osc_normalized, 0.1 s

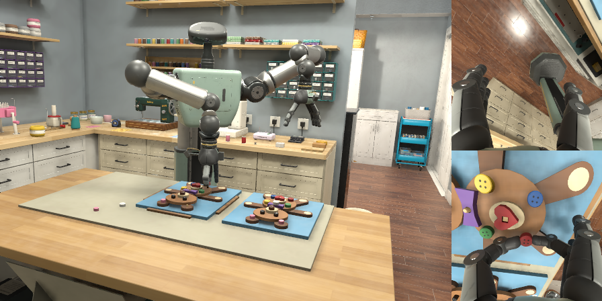R 504 -107 912, 0 0 -100, -91 41 0, 15, tips 0 -18 128, 23 82 144, 0 15 129, -23 82 144. L 373 351 1133, 0 0 -100, 0 -100 0, 126, tips 0 76 145, 23 -74 147, 0 -74 147, -23 -74 147. Base. Camera 1846 -493 1324, -93 31 -19, 31 95 4

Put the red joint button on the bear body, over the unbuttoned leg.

[-0.002, 0.002, -0.004, -0.001, 0.002, -0.028, 0.99, 0.000, 0.000, 0.000, 0.000, 0.000, 0.000, 0.000, 0.000, 0.000, 0.000, 0.000, 0.000, 0.000, 0.000, 0.000, 0.000, 0.000, 0.000, -1.00, 0.000, 0.000, 0.000, 0.000, 0.000, 0.000, 0.000, 0.000, 0.000, 0.000, 0.000, 0.000, 0.000, 0.000, 0.000]
